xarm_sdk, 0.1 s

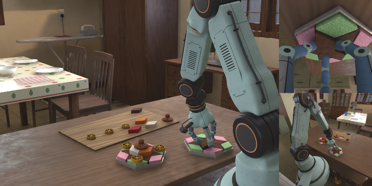R -292 -273 44, -38 10 -92, -69 -70 20, 35, tips 0 -28 146, 24 15 147, -17 10 144. Base. Camera 846 243 551, -78 -57 -25, -59 81 -1
arm.set_servo_cartesian([-291.9, -272.9, 44.0, 167.5, 19.6, -48.9])
arm.set_gripper_position(208)
arm.move_thumb(0.0, -27.5, 145.8)
arm.move_index(24.4, 15.3, 147.3)
arm.move_middle(-17.2, 9.8, 144.2)
base.move(0.0, 0.0, 0.0)

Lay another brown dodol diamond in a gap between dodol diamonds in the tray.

arm.set_servo_cartesian([-292.2, -272.0, 44.0, 167.5, 19.6, -48.9])
arm.set_gripper_position(192)
arm.move_thumb(0.0, -27.5, 144.8)
arm.move_index(23.4, 15.3, 147.3)
arm.move_middle(-17.2, 9.7, 144.3)
